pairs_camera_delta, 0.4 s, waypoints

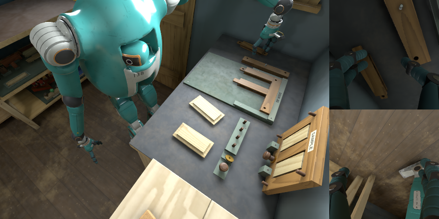R -485 311 1126, 21 65 73, -12 -73 68, 126, tips 0 -75 146, 12 74 147, -12 74 147. L 548 -339 886, 11 51 85, -92 38 -11, 62, tips 0 40 145, 12 -39 146, -12 -39 146. Base. Camera 1461, -1 -55 -83

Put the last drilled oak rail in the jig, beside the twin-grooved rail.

R: position x=+0 y=+0 z=+0 | L: position x=+29 y=-31 z=+29 rotation rx=+0.1 ry=-13.2 rz=-18.6 grip=+1 thumb thumb_x=+0 thumb_y=+0 thumb_z=+0 index index_x=+0 index_y=-1 index_z=+0 middle middle_x=+0 middle_y=+0 middle_z=+0 | base forward=+0 left=+0 turn_left=+0.0
